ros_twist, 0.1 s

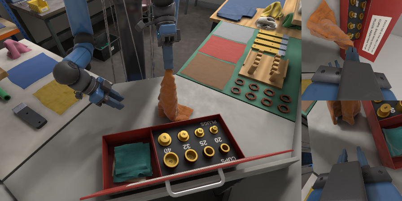R 526 -44 118, -2 64 -77, 100 3 0, 32. L 504 149 271, 66 4 -75, 74 4 67, 2. Base. Camera 947 58 625, -64 4 -77, 8 100 -2

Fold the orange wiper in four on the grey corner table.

right_twist: {linear: {x: 0.000, y: 0.000, z: 0.000}, angular: {x: 0.00, y: 0.00, z: 0.00}}
right_gripper: {position: 0.032}
left_twist: {linear: {x: 0.071, y: 0.004, z: 0.082}, angular: {x: 0.01, y: -0.16, z: 0.00}}
left_gripper: {position: 0.000}
cmd_vel: {linear: {x: 0.000, y: 0.000}, angular: {z: 0.00}}
